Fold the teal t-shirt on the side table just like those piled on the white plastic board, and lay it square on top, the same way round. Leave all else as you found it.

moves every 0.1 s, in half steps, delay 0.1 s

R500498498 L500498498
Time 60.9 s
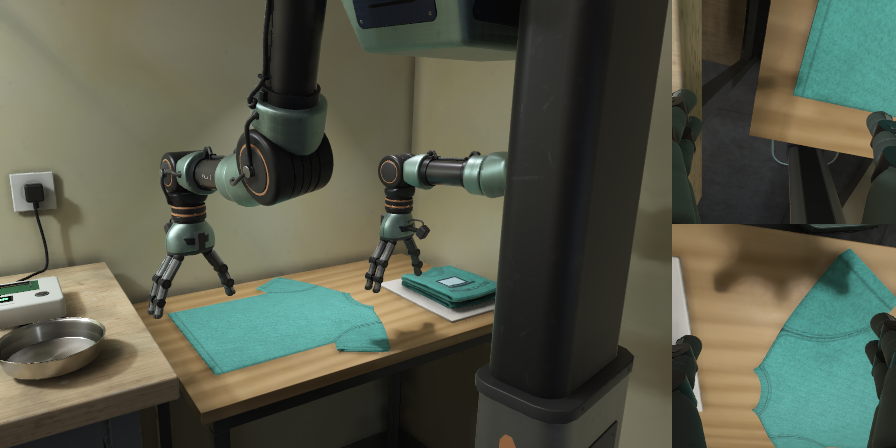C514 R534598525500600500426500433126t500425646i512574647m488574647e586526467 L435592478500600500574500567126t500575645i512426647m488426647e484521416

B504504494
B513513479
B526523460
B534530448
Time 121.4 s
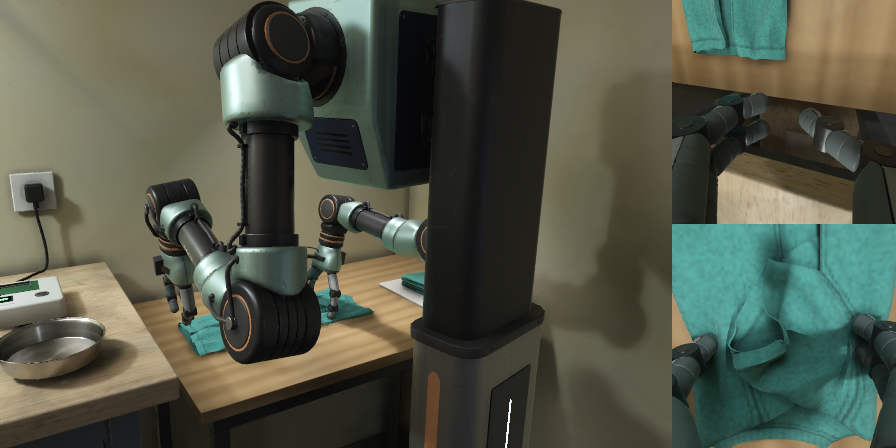C514 R490624550481598492448497585099t500443647i512556648m488562647e555568496 L430598478491594534549534420023t500520645i512481647m488481646e481566397

R507502493t500508500i500494500m500492501
R507502493t500500499i500499500m500497500
R507502493t500497499i500501499m500498499
R507502493
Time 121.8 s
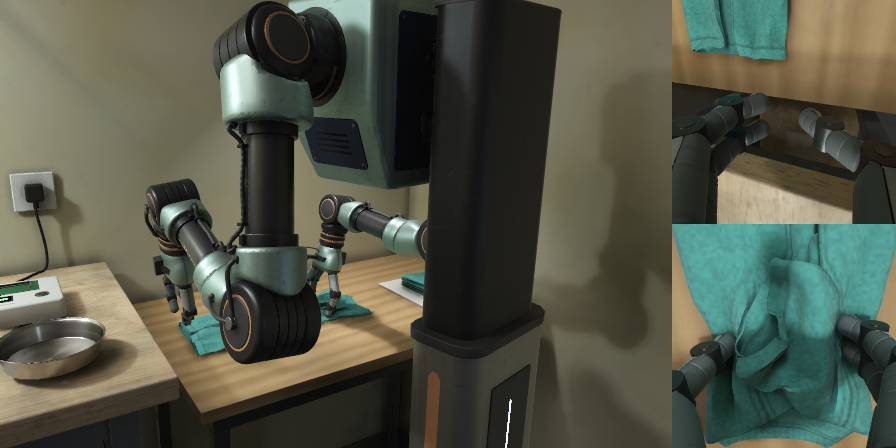C514 R491624549481598492448497585081t500453647i512548648m488555648e555568495 L430598478491594534549534420023t500520645i512481647m488481646e481566397

R507502491i500500499
Rm500497499
R505500493
R507500493
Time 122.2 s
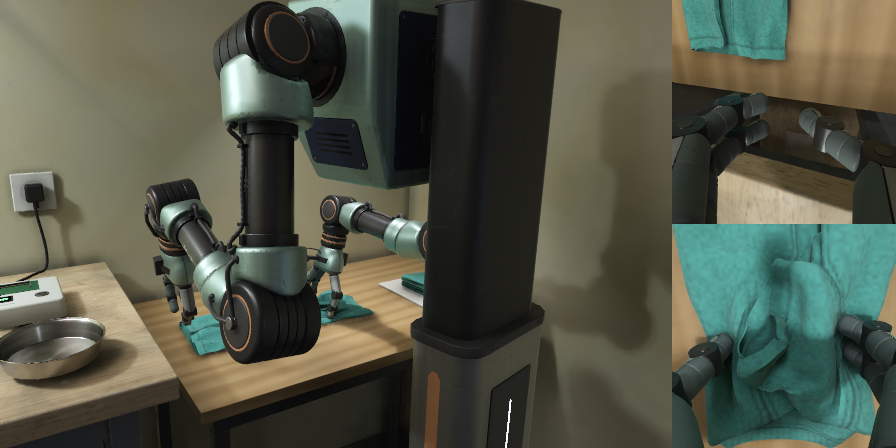C514 R491624548481598492448497585083t500451646i512549647m488555647e556568494 L430598478491594534549534420023t500520645i512481647m488481646e481566397

R507500493
R505502493
R505500493t500499499
R505500493
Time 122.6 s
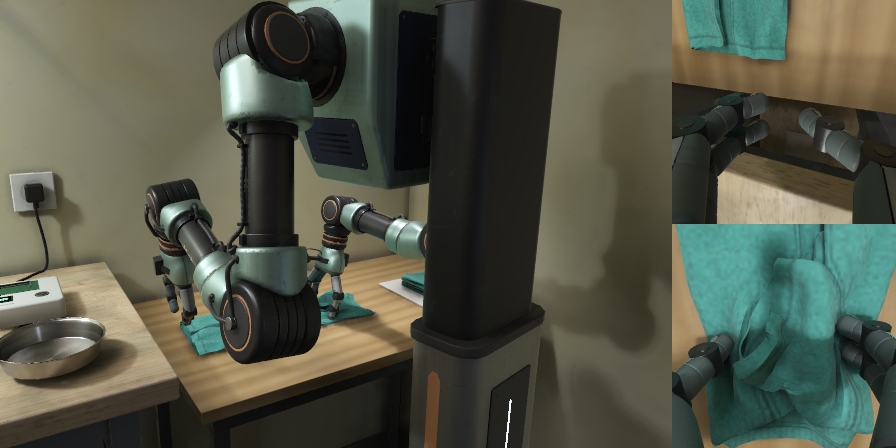C514 R492624547481598492448497585083t500451646i512548647m488553646e556568493 L430598478491594534549534420023t500520645i512481647m488481646e481566397

R505500493
R505500494
hold
R502498498
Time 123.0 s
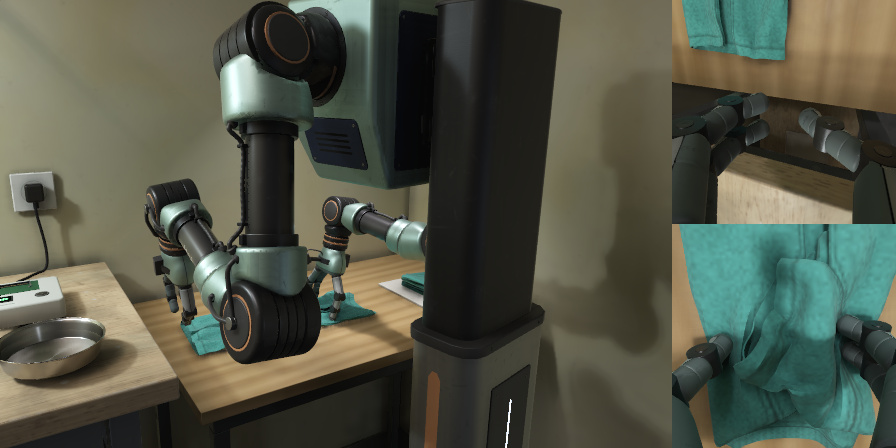C514 R493624546481598492448497585083t500451645i512548647m488554646e557568491 L430598478491594534549534420023t500520645i512481647m488481646e481566397

R502488498
R502474498498500500500
R500454500496500502500
R498434504494500501500
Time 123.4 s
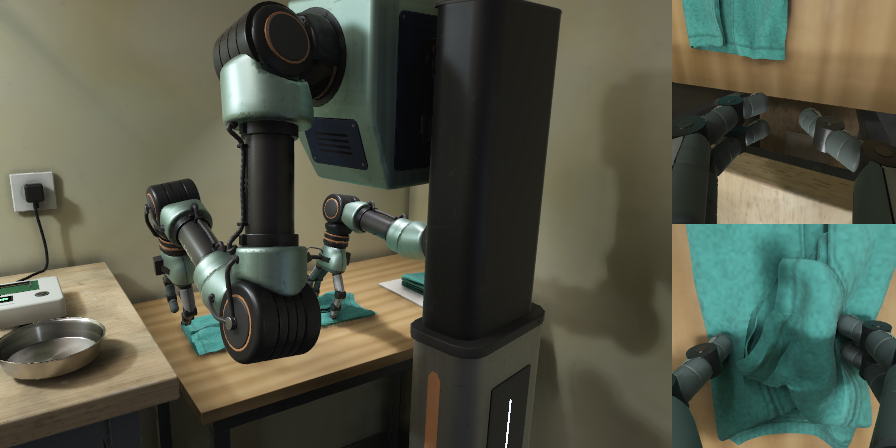C514 R493621546481598491448498585083t500450645i512548647m488553646e556568491 L430598478491594534549534420023t500520645i512481647m488481646e481566397

R497422508494500501500t500491500i500509500m500505500
R497422508496500504500t500486500i500514500m500510500
R500446504t500488500m500509500
hold
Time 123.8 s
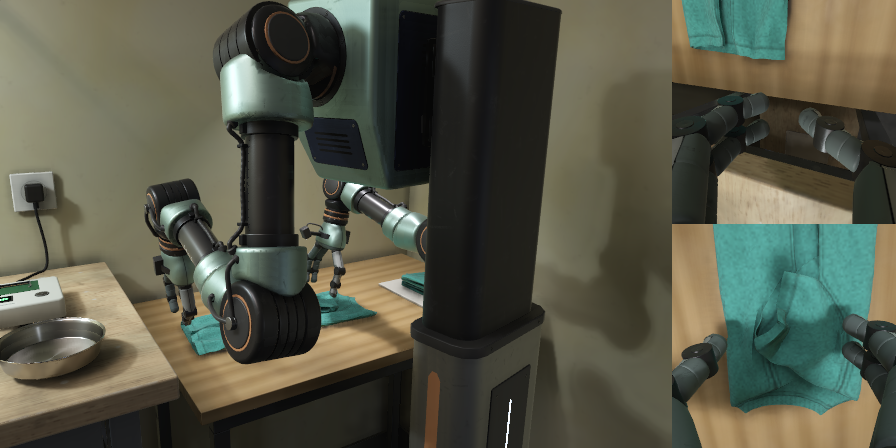C514 R492606547479597488448500585101t500440645i512558647m488559647e554568495 L430598478491594534549534420023t500520645i512481647m488481646e481566397

hold
hold
R500498500
hold
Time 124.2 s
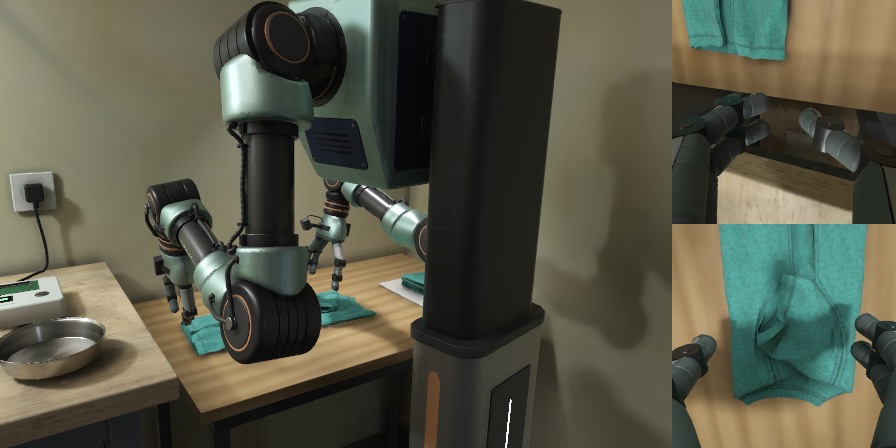C514 R492605547479597487448500585108t500437645i512562647m488562647e554568495 L430598478491594534549534420023t500520645i512481647m488481646e481566397

hold
R502492498e500492498 L502490500e500492498
R502478498e500480498 L502478498e500480498
R502464498e500464500 L502464498e500464500
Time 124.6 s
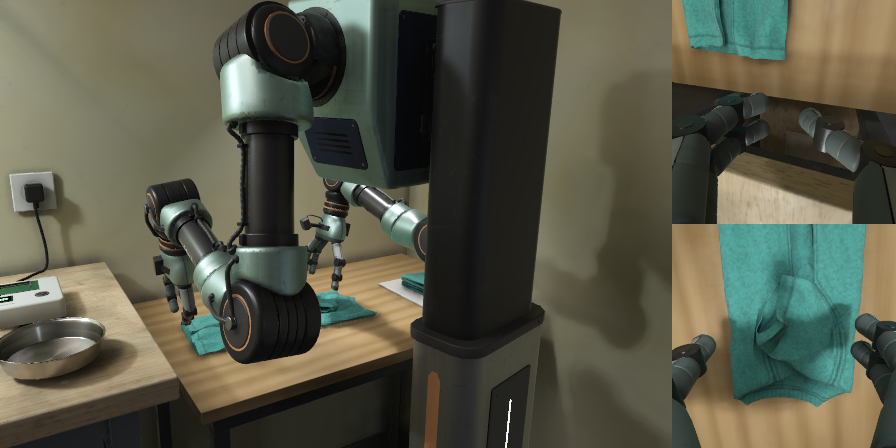C514 R492604547479597487448500585108t500437645i512562647m488562647e554567495 L430597478491594534549534420023t500520645i512481647m488481646e481564397

R502452498e498456500 L502452498e500456500
R502442500e496452502 L502442500e496454502
R502444500e496454502 L502444500e496454502
R500450500e498454502 L502450500e498456500
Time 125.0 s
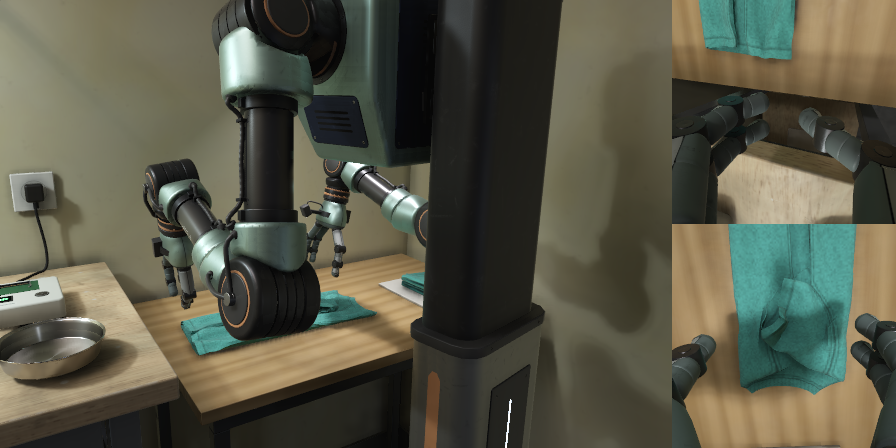C514 R492594547479597487448500585108t500437645i512562647m488562647e554557496 L430587478491594534549534420023t500520645i512481647m488481646e480555397

R500456498e498456500 L502456500e500456498
R502454498e498456500 L502454498e498456498
R502454498e500456500 L502454498e498456498
R502456500e500456500 L502456498e500456498
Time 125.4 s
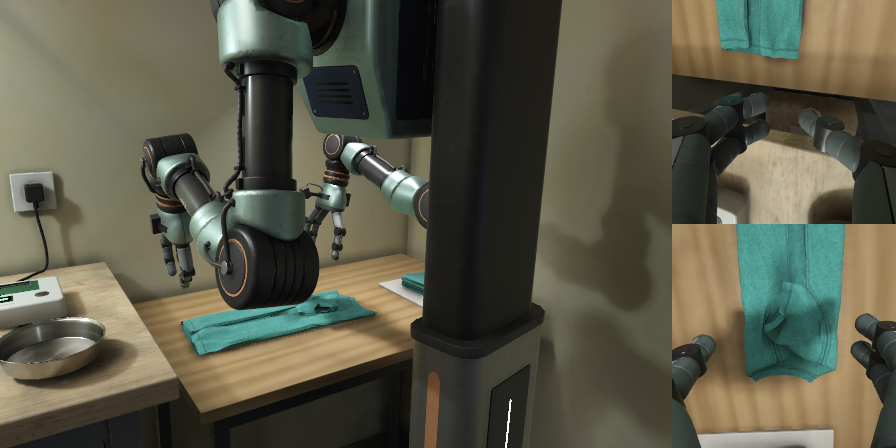C514 R492586547479597487448500585108t500437645i512562647m488562647e553551496 L430579478491594534549534420023t500520645i512481647m488481646e480548397

R502456500e500456500 L502456500e500456500
R502454500e500456500 L502454500e500454500
R502456498e500456500 L500456500e500456500
R502462498e502456498 L502462498e502456498
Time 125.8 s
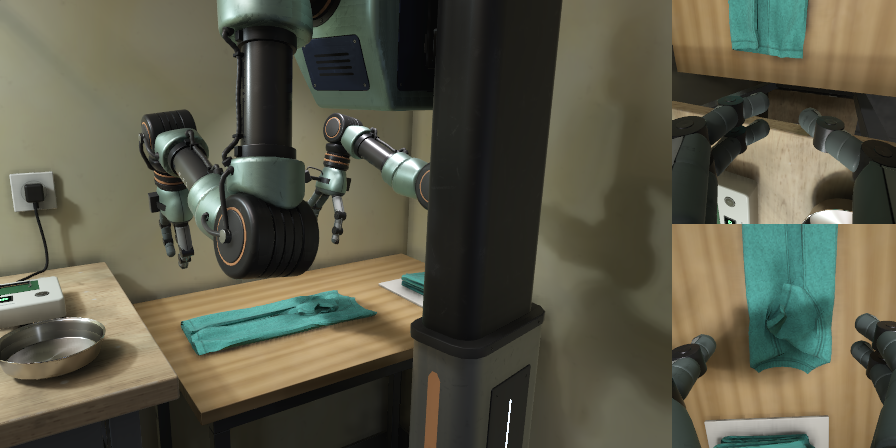C514 R492575547479597487448500585108t500437645i512562647m488562647e553539496 L430569478491594534549534420023t500520645i512481647m488481646e480537397

R502474498e502462498 L502474498e506462497
hold
hold
hold
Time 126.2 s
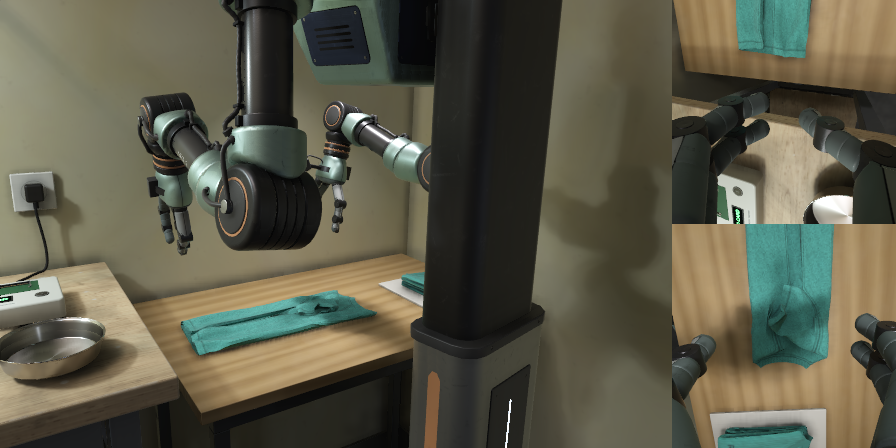C514 R492571547479597487448500585108t500437645i512562647m488562647e554534495 L430564478491594534549534420023t500520645i512481647m488481646e481532397

hold
hold
B500500501
L502496498 B500500507
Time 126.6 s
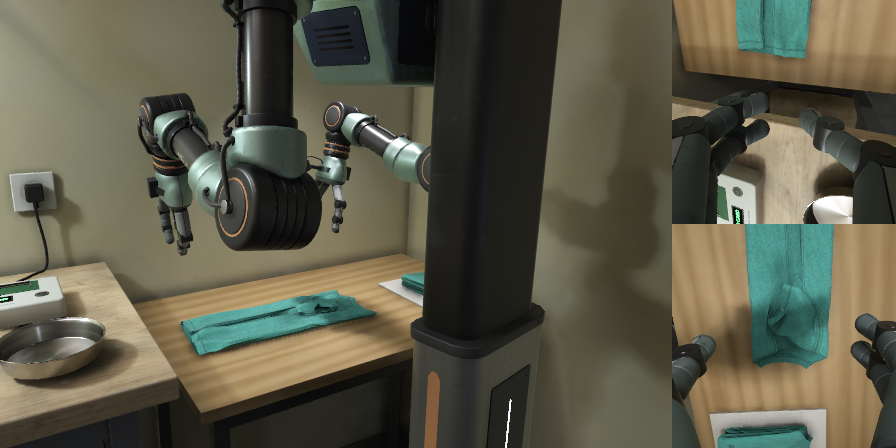C514 R492571547479597487448500585108t500437645i512562647m488562647e554535495 L430565478491594534549534420023t500520645i512481647m488481646e481532397

B500500519
B500500534
B500500546
B500500558
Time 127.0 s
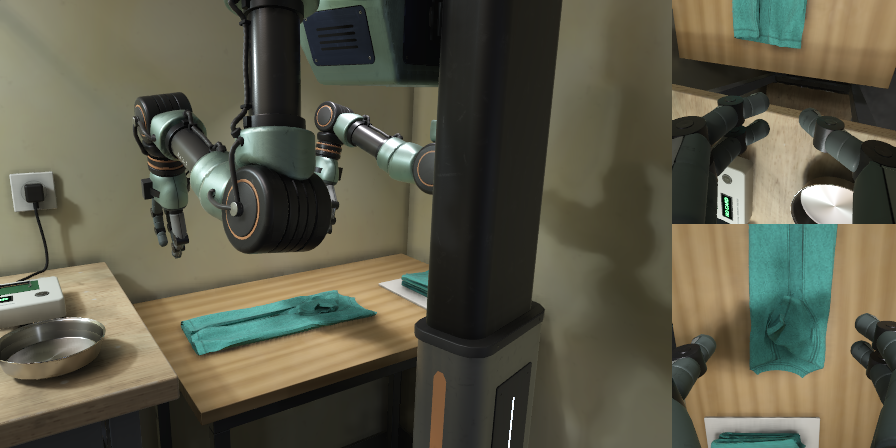C514 R484571543480597486441500580108t500437645i512562647m488562647e550535497 L428564469488594533556534424023t500520645i512481647m488481646e486532393

B500500567
B500500575
B500500578
B500500580
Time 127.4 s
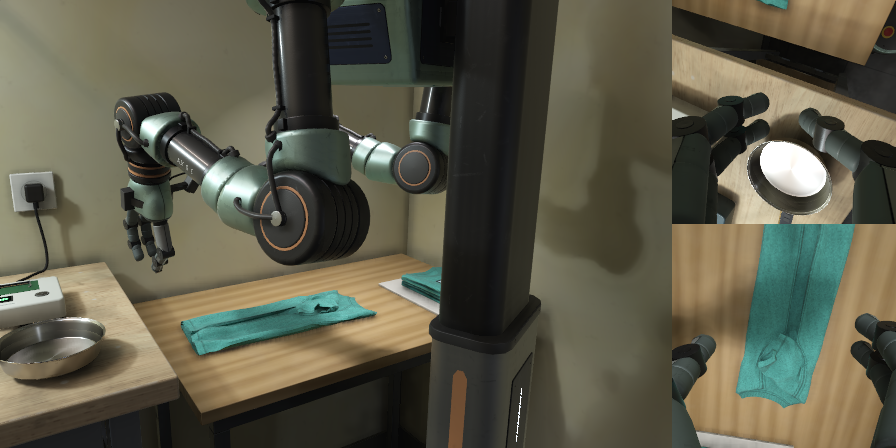C514 R466571531484597482426500567108t500437645i512562647m488562647e540535499 L426564447482594530570534437023t500520645i512481647m488481646e498532384

B500500580
B500500578
B500500570
B500500563
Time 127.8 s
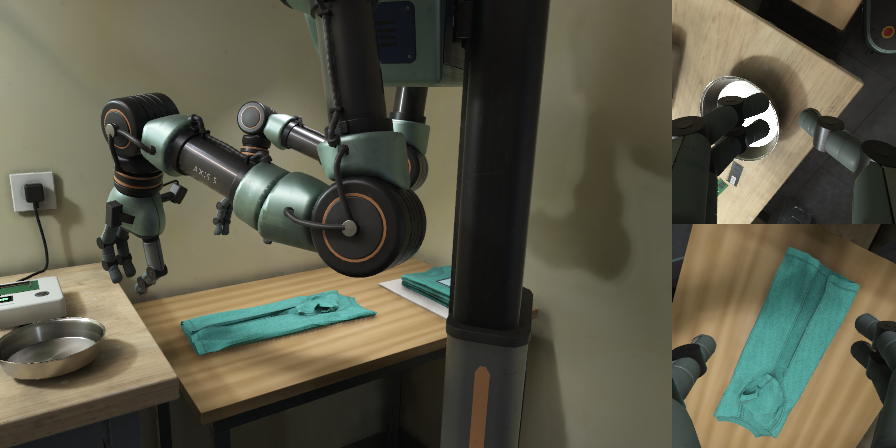C514 R449571514488597479413500549108t500437645i512562647m488562647e528535499 L429564424476594526582534454023t500520645i512481647m488481646e513532378

B500500555
B500500544
B500500531
B500500517
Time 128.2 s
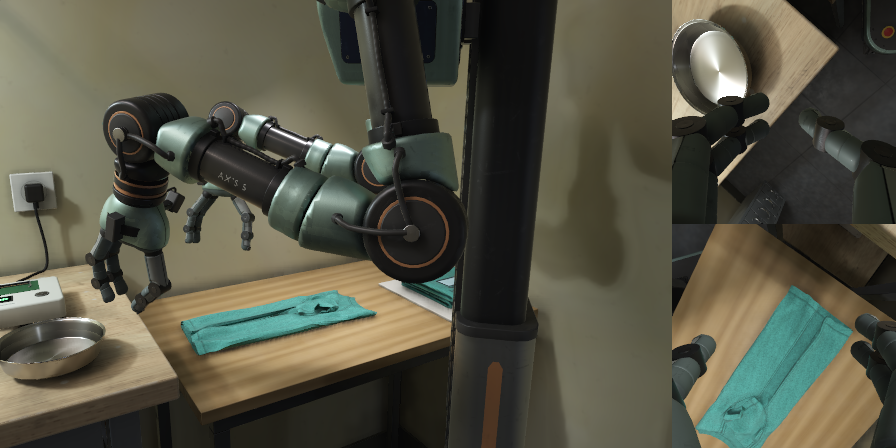C514 R441571502491597478407500537108t500437645i512562647m488562647e521535498 L433564410473594522588534466023t500520645i512481647m488481646e522532376

hold
hold
hold
R500506502502496500500t500510500i500492500m500492500 B500500501
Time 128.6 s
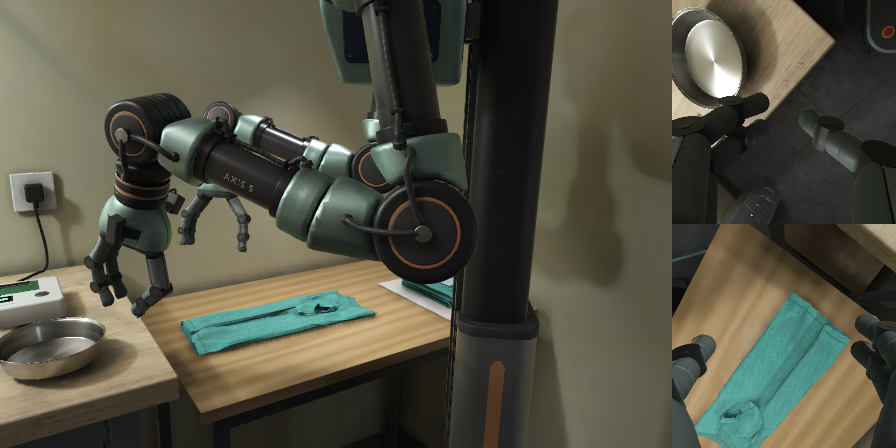C514 R441571502491597477407500536108t500437645i512562647m488562647e521535498 L433564409472594522588534466023t500520645i512481647m488481646e523532376

R500514504502492500500t500514500i500489500m500488500
R497520506504488500500i500489500m500488500
R495522507504486500500i500489500m500488500
R493526507504484500500t500503500i500489500m500488500
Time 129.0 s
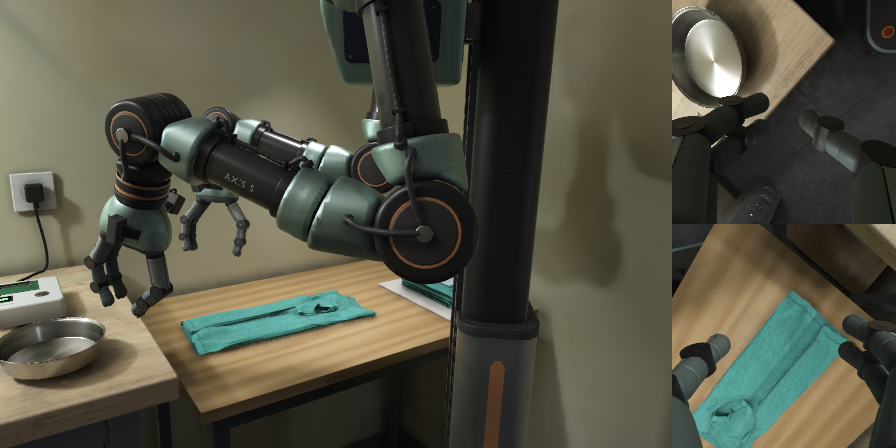C514 R439575502493598479404499529082t500450645i512550647m488549647e520535499 L433564409472594522588534467023t500520645i512481647m488481646e523532376

R495528509504484502500t500503500i500489500m500488500
R495530509506484503500t500506500i500488500m500488500
R495532509506482501500t500508500i500488500m500488500
R493534509506480501500t500509500i500488500m500488500
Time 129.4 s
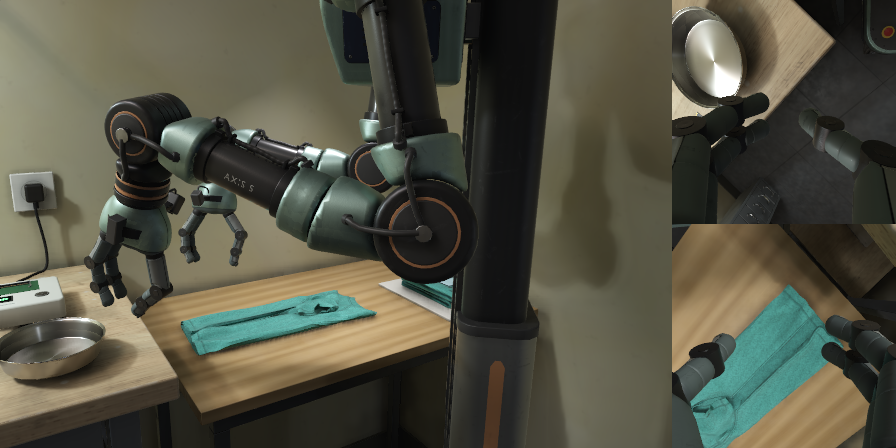C514 R438582504495598482401498517063t500456645i512536647m488534647e518535500 L433564409472594522588534467023t500520645i512481647m488481646e523532376

R493536509506480501500t500510500i500488500m500490500
R491536509506480503500t500512500i500494500m500495500
R491536511506480503500t500512500i500495500m500496500
R493538511506478501500t500502499i500497499
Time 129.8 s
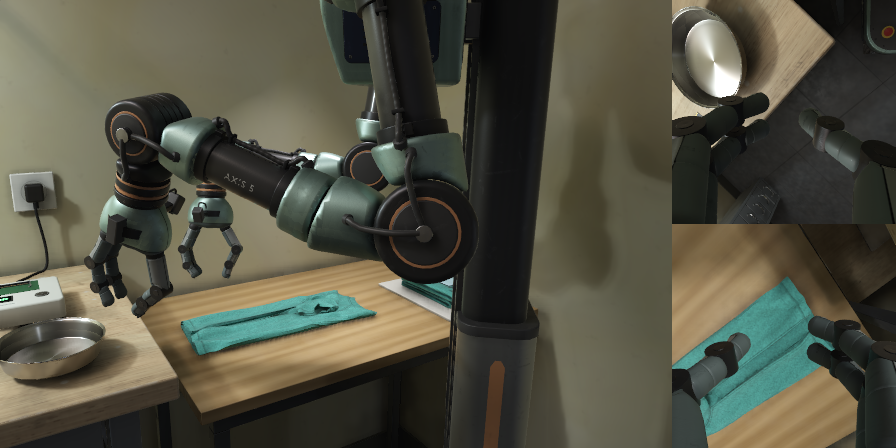C514 R436589506496599484400497504042t500467646i512526647m488526647e517535501 L433564409472594522588534467023t500520645i512481647m488481646e523532376

R493538511506478501500t500510497i500489497m500490497
R491538511506478503500t500502500i500499500m500499500
R493538511506480503500t500510499i500495499m500495499
R493538511508480501500t500500501i500504501m500504501
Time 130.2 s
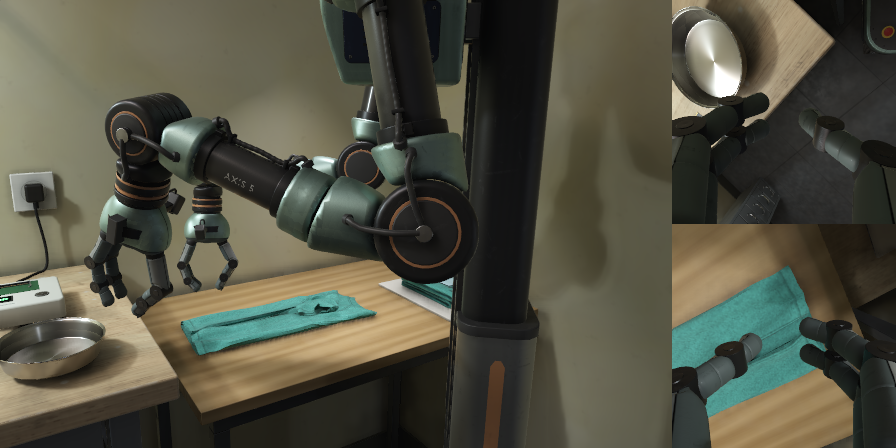C514 R434597508498599488401496488029t500474644i512520646m488520646e514534503 L433564409472594522588534467023t500520645i512481647m488481646e523532376

R491538511508478501500t500500501
R491536509506478501500i500504501m500504501
R493536509506480503500
R493534509506482503500
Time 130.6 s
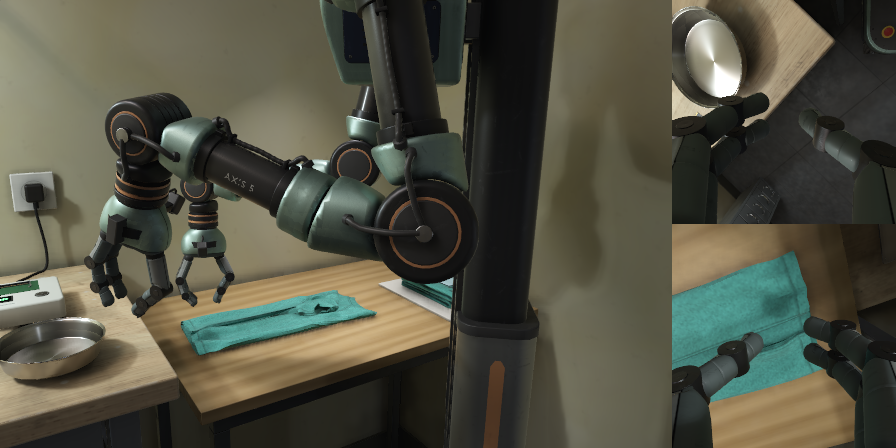C514 R432606511499600493404497472032t500475645i512523646m488524646e510534504 L433564409472594522588534467023t500520645i512481647m488481646e523532375

R495532509506482501500
R495530509504482500500
R493528507504482500500
R493526507504484502500
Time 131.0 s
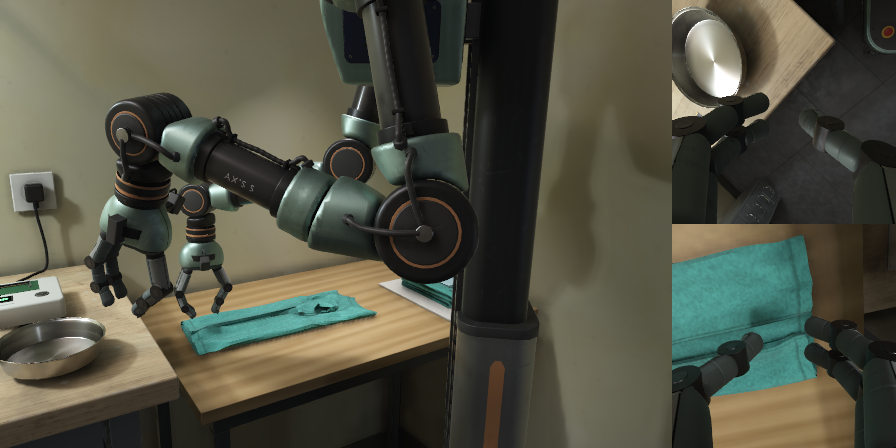C514 R430613513499600496409498459032t500475645i512524647m488524647e507533505 L433564409472594522588534467023t500520645i512481647m488481646e523532375

R495524506504486502500
R497522506504488500500
R497518506504490500500
R498516504
